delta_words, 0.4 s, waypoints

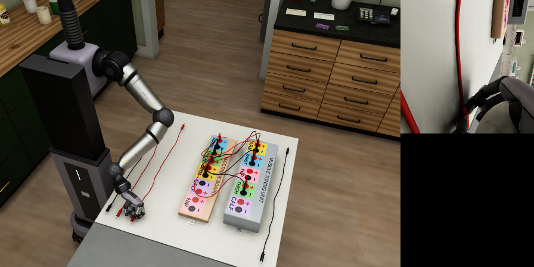R -252 1183 742, -14 77 -62, 97 0 -23, 1, tips 14 28 91, 15 48 91, 6 36 54, -8 34 50. Base. Camera 1185, 0 69 72, 100 -1 0

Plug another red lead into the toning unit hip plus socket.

R right 5 up 41 away 7 close 1t503519487i504482487m500501499r500501497 B500500500
